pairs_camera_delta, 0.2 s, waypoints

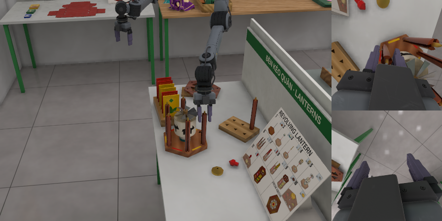R -258 -428 2195, 2 84 54, -78 -33 54, 94. L 178 39 1628, 4 97 22, -100 5 -5, 35. Base. Camera 1080, -2 -84 -54

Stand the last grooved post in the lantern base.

R: position x=+0 y=+0 z=+0 | L: position x=-1 y=-27 z=-18
